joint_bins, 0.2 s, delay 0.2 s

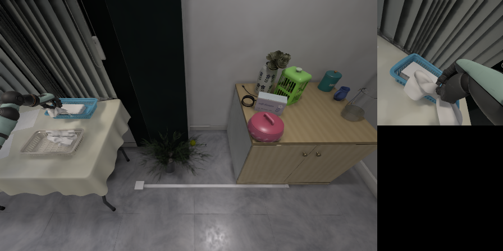R joints 7 19 96 -8 -68 4, 610 -38 244, 17 -1 -99, 98 -4 17, 0, tips 15 47 121, 22 59 126, 5 57 125, -11 52 121, -29 54 109. Torso joints 270. Base. Camera -116 -885 895, 67 5 -74, 4 -100 -3

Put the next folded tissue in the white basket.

146 101 157 101 140 141 0 128 128 128 128 128 128 128 128 128 128 128 128 128 128 128 128 128 128 128
